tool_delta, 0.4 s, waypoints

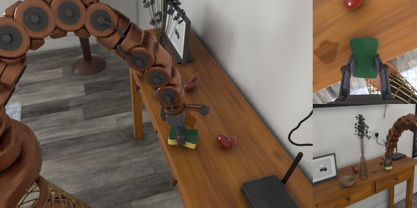R 95 737 622, 24 97 0, -15 4 -99, 44. Camera 793, 1 69 72, 100 -1 0

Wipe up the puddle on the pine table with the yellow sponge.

R490459502509500469497
